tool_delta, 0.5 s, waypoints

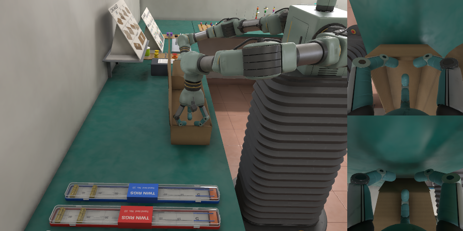R 78 607 1490, 0 71 -70, 87 -35 -36, 44, tips 0 -30 133, 26 15 132, -26 15 133. L 76 552 889, -1 100 -1, -86 -1 -51, 38, tips 0 27 130, 21 -11 129, -26 -14 132. Base. Camera 1436, 1 50 86, 100 -2 0

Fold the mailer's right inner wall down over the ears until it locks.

R437536526489482500501t500500500i500500500m499500500 L501498508501500500505t500502503i503497503m501500500 B500500500
